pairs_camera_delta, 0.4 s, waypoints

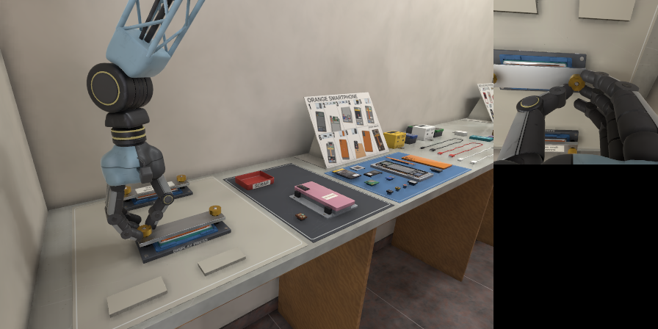R -222 123 562, 0 94 33, -85 18 -50, 10, tips 0 -17 174, 30 17 177, 0 17 177, -30 8 174. Base. Camera 358, -1 -94 -33

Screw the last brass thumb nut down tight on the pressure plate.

position x=+9 y=+0 z=-1 rotation rx=+0.2 ry=+47.9 rz=+16.7 grip=-10 thumb thumb_x=+0 thumb_y=+16 thumb_z=-7 index index_x=+0 index_y=-10 index_z=-4 middle middle_x=+0 middle_y=-10 middle_z=-4 ring ring_x=+0 ring_y=+0 ring_z=+0 | base forward=+0 left=+0 turn_left=+0.0
